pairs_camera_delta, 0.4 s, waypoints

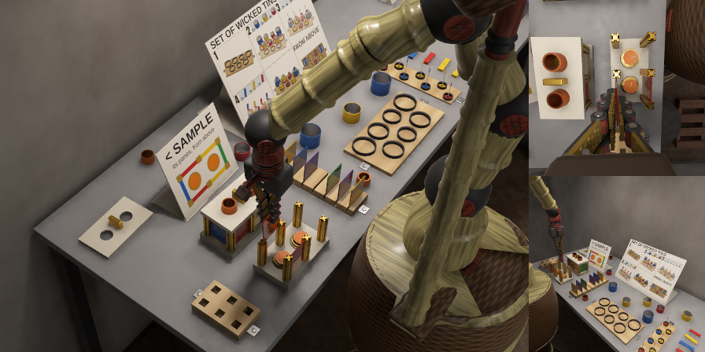R 14 84 1593, 4 61 79, 81 45 -38, 2. Base. Camera 1398, 2 -68 -74

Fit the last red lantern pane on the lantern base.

position x=+3 y=+1 z=+7 rotation rx=-3.0 ry=-2.0 rz=+1.7 grip=-2 | base forward=+0 left=+1 turn_left=+0.0
